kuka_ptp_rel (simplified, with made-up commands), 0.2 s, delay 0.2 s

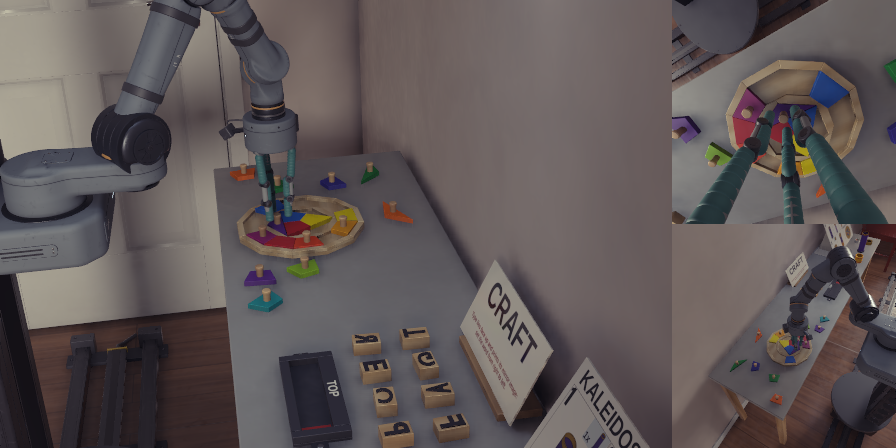R joints 3 -37 25 127 -8 33 9, 461 162 49, 1 0 -100, -30 96 0, 30. Torso joints 668. Base. Camera 361 -1575 872, 11 89 -44, 99 -15 -4

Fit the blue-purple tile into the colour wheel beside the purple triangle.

PTP_REL {A1 -4.14, A2 3.21, A3 4.90, A4 -11.41, A5 -1.90, A6 7.99, A7 0.51}
GRIP(29.6)
